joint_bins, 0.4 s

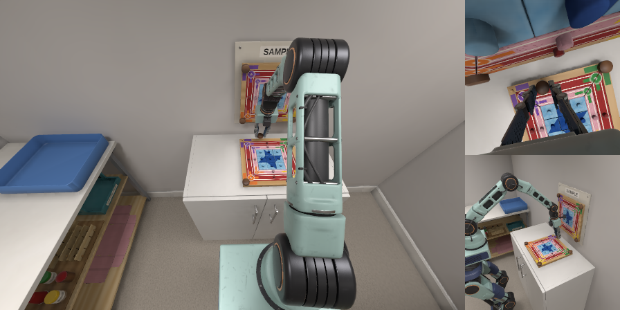R joints 4 48 2 85 -1 35 -3, 658 -32 883, 21 0 -98, 0 -100 0, 33. Torso joints 378. Base. Camera -4 133 1509, 63 -1 -77, -2 -100 0

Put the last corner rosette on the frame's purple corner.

97 135 122 121 127 127 157 1 128 128 128 128
